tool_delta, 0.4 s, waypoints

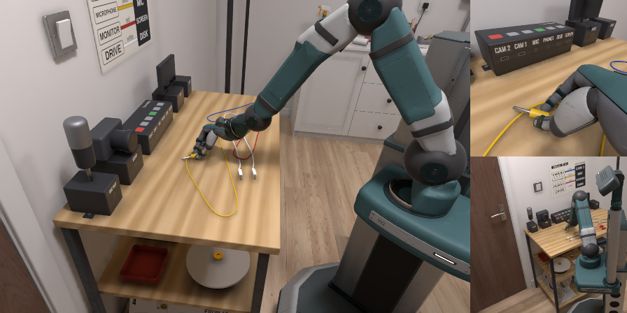R -93 511 780, -55 80 -23, -40 -1 91, 2, tips 16 34 124, 16 58 126, 7 44 66. Base. Camera 525, 3 55 83, 100 -5 0

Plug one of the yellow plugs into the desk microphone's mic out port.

R496500504484544515498t500506498i501493498m500500500 B500500500
